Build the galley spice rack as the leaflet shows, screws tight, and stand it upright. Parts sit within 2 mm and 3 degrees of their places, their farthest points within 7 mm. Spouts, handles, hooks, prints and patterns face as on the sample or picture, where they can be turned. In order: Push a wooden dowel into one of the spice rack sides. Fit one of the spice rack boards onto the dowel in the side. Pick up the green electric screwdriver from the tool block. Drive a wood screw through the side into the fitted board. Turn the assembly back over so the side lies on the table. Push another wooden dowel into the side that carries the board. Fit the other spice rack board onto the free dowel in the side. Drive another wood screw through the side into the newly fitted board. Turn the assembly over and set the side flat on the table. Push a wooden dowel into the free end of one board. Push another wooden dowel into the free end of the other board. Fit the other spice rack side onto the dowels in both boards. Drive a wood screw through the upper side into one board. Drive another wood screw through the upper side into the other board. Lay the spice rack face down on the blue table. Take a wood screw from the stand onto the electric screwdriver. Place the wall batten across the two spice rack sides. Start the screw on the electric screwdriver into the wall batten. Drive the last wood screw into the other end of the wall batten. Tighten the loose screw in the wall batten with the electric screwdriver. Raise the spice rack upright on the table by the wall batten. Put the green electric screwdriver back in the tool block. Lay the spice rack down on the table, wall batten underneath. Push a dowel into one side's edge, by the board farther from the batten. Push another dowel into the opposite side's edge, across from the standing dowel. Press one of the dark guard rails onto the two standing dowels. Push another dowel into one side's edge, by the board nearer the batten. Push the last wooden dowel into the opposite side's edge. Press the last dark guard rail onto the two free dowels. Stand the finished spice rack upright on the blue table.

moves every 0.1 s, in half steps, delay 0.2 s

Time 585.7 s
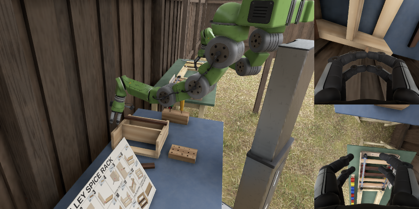C525 R590607647497600505401497512060t519462646i518538647m482538646r482462647e617569575 L446658520478597493504494400000t518507631i518494631m482493631r482507631e522592478

L502542494t500497499i500505498m500506497r500494496
L502538494i500506498r500493496
L502536494t500496500i500506498m500507496
L502536494t500495501i500507499m500508495r500492495
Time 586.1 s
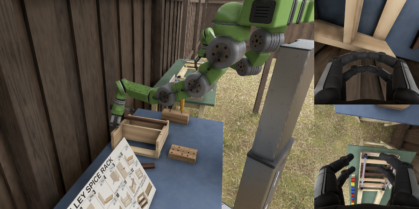C525 R591607647497600505401496512060t519462646i518538647m482538646r482462647e616569575 L445663519477597493504494400000t518507628i518495628m482494630r482506631e521592479

L501538492t500495501i500507499m500509495r500491494
L503540492t500494501i500508499m500510494r500490494
hold
Li500509498m500511493r500489492
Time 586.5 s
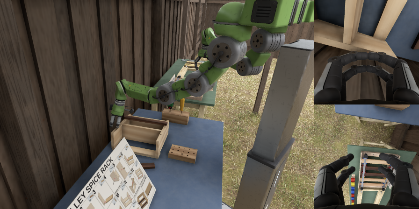C525 R591607647497600505401496512060t519462646i518538647m482538646r482462647e616569575 L445663520478597494504494400000t518507626i518496626m482494630r482506630e520591479

Lt500493500i500510498m500512493r500488492
Li500511498m500513492r500487492
L504518494t500494500i500509499m500511493r500489493
L506480494498500500500t500500503i500500502m500502497r500498497
L518450499498504502500t500508504i500491504m500492500r500508500
L537426505500510504500t500510503i500487503m500489501r500511501
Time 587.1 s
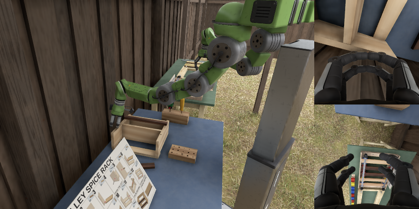C525 R591607647497600505401496512060t519462646i518538647m482538646r482462647e616570575 L445663519479597493504494400000t518507627i518496627m482495630r482505630e520591479

L565424511500516504500t500508502i500489502r500510501
L584422518500518502500
L594422525500518500500m500497500
L594422529500516498500
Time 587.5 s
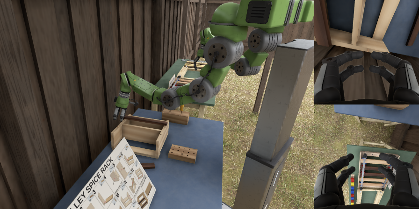C525 R590607647497600505401497512060t519462646i518538647m482538646r482462647e617569575 L454650522476597495495494400016t518516631i518484631m482485630r482515631e528595476

L588430527498516498500
L580436524500514498500
L572444519500512498500
L561452513500510498500
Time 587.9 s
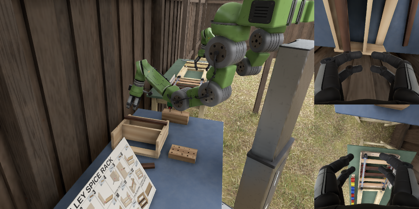C525 R591607647497600505401497513060t519462646i518538647m482538646r482462647e617569575 L473634527475597498483494402018t518517631i518483631m482483630r482517631e539596475

L549462508500508500500
L537472505500506500500
L522482504
L508492501
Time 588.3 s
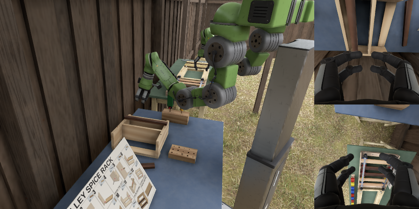C525 R590607647497600505401497512060t519462646i518538647m482538646r482462647e616569575 L484626530475597500477494403018t518517631i518483631m482483630r482517631e545594474

hold
hold
hold
L502498496
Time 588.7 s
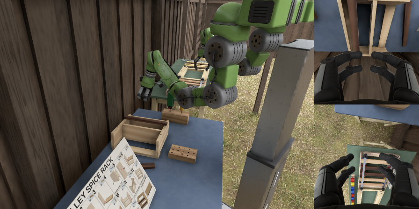C525 R590607647497600505401497512060t519462646i518538647m482538646r482462647e616569575 L487624531475597500476494403018t518517631i518483631m482483630r482517631e546593474

hold
L504498496
hold
hold
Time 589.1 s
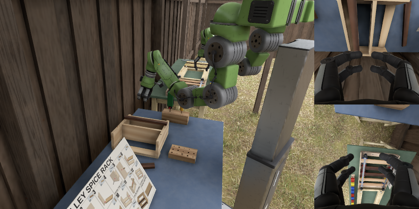C525 R590607647497600505401497512060t519462646i518538647m482538646r482462647e617569575 L487623531475597500476494403018t518517631i518483631m482483630r482517631e546593474

hold
B498498502
B491491507
L502498496 B482481515
B473471523
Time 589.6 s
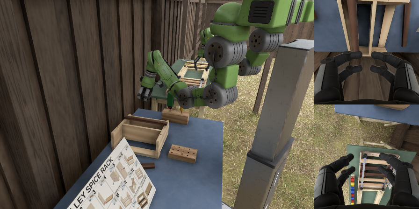C525 R590607647497600505401497512060t519462646i518538647m482538646r482462647e617569575 L487624531476597500476494403018t518517631i518483631m482483630r482517631e546593474

B467463529
B461457533
B458453536
B457452537
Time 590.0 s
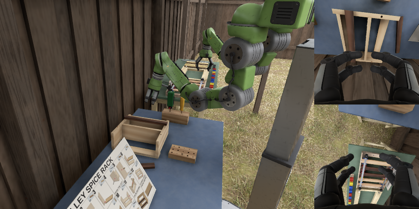C525 R595607645497600505400497505060t519462646i518538647m482538646r482462647e625570575 L500624522476597498483494402018t518517631i518483631m482483630r482517631e561593470

B459453537
B462457534
B468464529
B475472522
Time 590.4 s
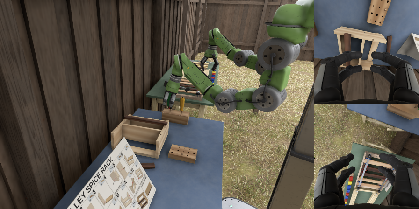C525 R603607645496600504400496494060t519462646i518538647m482538646r482462647e640569578 L523623512476597496494494400018t518517631i518483631m482483630r482517631e587593467

B483481515
B491491507
hold
hold
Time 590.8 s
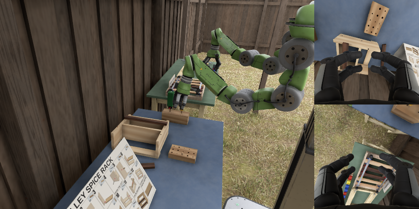C525 R607607645496600504401496489060t519462646i518538647m482538646r482462647e648569581 L534623508476597494500494400018t518517631i518483631m482483630r482517631e604593467

hold
hold
hold
hold
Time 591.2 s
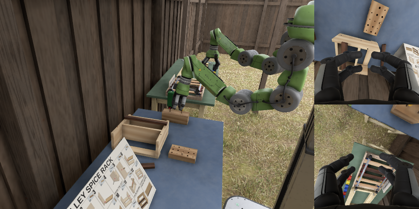C525 R605607645496600504401497488060t519462646i518538647m482538646r482462647e649569581 L533624507477597494500494400018t518517631i518483631m482483630r482517631e604593467

hold
hold
hold
hold
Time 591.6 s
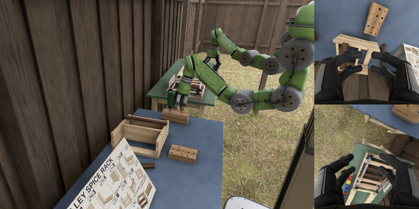C525 R607607645496600504401496488060t519462646i518538647m482538646r482462647e649569581 L535623508476597494500494400018t518517631i518483631m482483630r482517631e605593466

L501516490502498500500
L505536482
L506556471502496500500
L505568465502492498500
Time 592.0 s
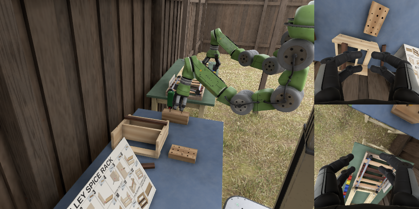C525 R606607645496600504401497488060t519462646i518538647m482538646r482462647e649569581 L534626507477597494501494400018t518517631i518483631m482483630r482517631e605593466

L507586457502490496500
L506600451500490496500
L508606447500490496500
L510604447502490496500
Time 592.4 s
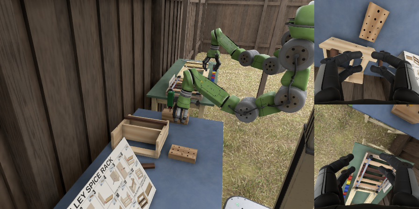C525 R607607645496600504401496488060t519462646i518538647m482538646r482462647e649569581 L535642499479598494506495400018t518517631i518483631m482483630r482517631e609600461

L510594451502490496500
L511582457502492498500
L511568465504494504500
L514556473509496507500
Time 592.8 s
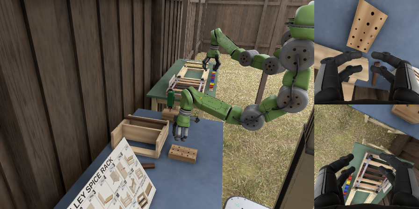C525 R607607645496600504401497488060t519462646i518538647m482538646r482462647e649569581 L537663489483598493513495401018t518517631i518483631m482483630r482517631e614606455

L511542483
L505532492504500504500
R502498498 L500516498
hold
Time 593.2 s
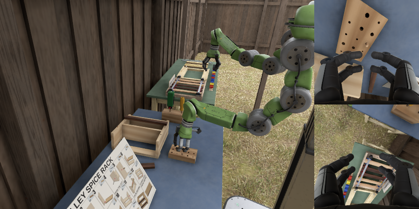C525 R607607645496600504401497488060t519462646i518538647m482538646r482462647e649569581 L539674485480598496516499401018t518517631i518483631m482483630r482517631e620610451

hold
hold
hold
hold
hold
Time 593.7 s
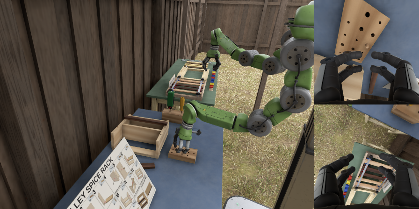C525 R607607645496600504401497488060t519462646i518538647m482538646r482462647e649569581 L539676485480598497516500401018t518517631i518483631m482483630r482517631e620610450

L500500500
hold
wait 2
L504510498
L506522498500498500500
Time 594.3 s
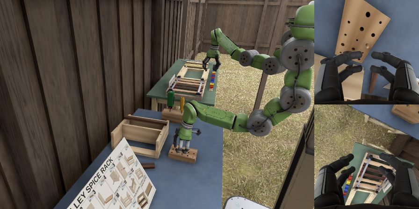C525 R607607645496600504401497488060t519462646i518538647m482538646r482462647e649569581 L539676485479598497516500401018t518517631i518483631m482483630r482517631e620610451

L506526498
L502524498
L502520498
L502516498
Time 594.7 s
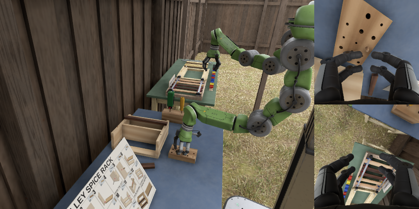C525 R607607645496600504401497488060t519462646i518538647m482538646r482462647e649569581 L539680485480598497516500401018t518517631i518483631m482483630r482517631e620611451

L502508498
hold
hold
Lt500494500i500505500m500505500r500495500
